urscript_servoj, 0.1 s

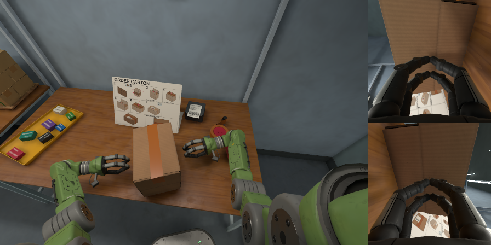R joints 19 11 17 52 129 -139 -52, 487 -94 119, -3 98 -17, -1 17 98, 0, tips 18 -7 146, 18 6 146, -18 6 146, -18 -6 146. L joints 32 12 29 34 136 -155 -47, 476 192 119, 3 -98 -17, 0 17 -98, 0, tips 18 7 145, 18 -6 146, -18 -5 146, -18 8 146. Torso joints 724. Base. Camera 109 -13 807, 63 -12 -77, -18 -98 0
servoj([0.3361, 0.1947, 0.2919, 0.9027, 2.2509, -2.4256, -0.9026]) # right
rq_move(255) # right
set_thumb([0.018, -0.007, 0.146]) # right
set_index([0.018, 0.006, 0.146]) # right
set_middle([-0.018, 0.006, 0.146]) # right
set_ring([-0.018, -0.006, 0.146]) # right
servoj([0.5596, 0.2051, 0.5011, 0.5919, 2.3804, -2.7006, -0.8270]) # left
rq_move(255) # left
set_thumb([0.018, 0.007, 0.145]) # left
set_index([0.018, -0.006, 0.146]) # left
set_middle([-0.018, -0.005, 0.146]) # left
set_ring([-0.018, 0.008, 0.146]) # left
set_torso([0.724])
set_base([0.000, 0.000, 0.0000])

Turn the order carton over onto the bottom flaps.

servoj([0.3085, 0.1805, 0.2912, 0.9224, 2.2257, -2.3787, -0.9243]) # right
set_thumb([0.018, -0.005, 0.145]) # right
set_index([0.018, 0.002, 0.144]) # right
set_middle([-0.018, 0.002, 0.144]) # right
set_ring([-0.018, -0.002, 0.144]) # right
servoj([0.5339, 0.1923, 0.4938, 0.6167, 2.3578, -2.6638, -0.8472]) # left
set_thumb([0.018, 0.004, 0.144]) # left
set_index([0.018, -0.002, 0.144]) # left
set_middle([-0.018, -0.001, 0.144]) # left
set_ring([-0.018, 0.005, 0.144]) # left
